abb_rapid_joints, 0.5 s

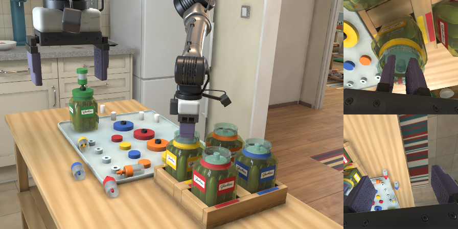R joints 56 11 -70 84 56 -97 65, 518 10 1190, 0 0 -100, 0 -100 0, 94. L joints 7 52 -47 97 43 -65 -83, 331 362 961, 0 0 -100, 86 -50 0, 21. Torso joints 679. Base. Camera 1127 -144 1330, -82 47 -32, 49 87 4
T_ROB_R: MoveAbsJ [56.4,10.6,-70.2,83.8,55.6,-97.4,65.1], vmax, fine, tool0;
T_ROB_R: g_MoveTo 94.0;
T_ROB_L: MoveAbsJ [6.6,52.0,-47.2,96.7,42.8,-65.1,-83.5], vmax, fine, tool0;
T_ROB_L: g_MoveTo 20.5;
Set_torso [678.6];
Set_base [0.0,0.0,0.0];

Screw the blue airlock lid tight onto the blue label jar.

T_ROB_L: MoveAbsJ [-3.5,58.7,-47.8,115.1,34.7,-67.0,-69.5], vmax, fine, tool0;
T_ROB_L: g_MoveTo 58.8;
